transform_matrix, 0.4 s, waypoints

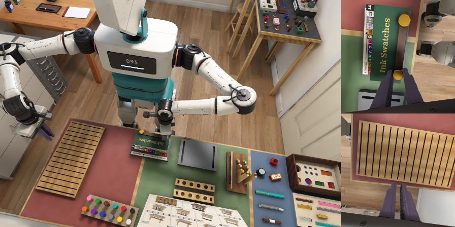R 433 -341 157, 0 0 -100, 100 -5 0, 10. L 294 171 84, 0 0 -100, -97 -25 0, 23. Base. Camera 743 226 1032, -53 -4 -85, -16 99 5
right matrix: 0.046 0.999 0.000 0.433 0.999 -0.046 0.000 -0.341 0.000 0.000 -1.000 0.157; gripper: 0.010
left matrix: 0.245 -0.969 0.000 0.294 -0.969 -0.245 -0.001 0.171 0.001 0.001 -1.000 0.084; gripper: 0.023
base: 0.000 0.000 0.000

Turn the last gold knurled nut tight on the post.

right matrix: 0.050 0.999 -0.002 0.433 0.999 -0.050 0.003 -0.341 0.003 -0.002 -1.000 0.156
left matrix: -0.623 -0.782 0.000 0.294 -0.782 0.623 0.000 0.171 0.000 0.000 -1.000 0.083; gripper: 0.000
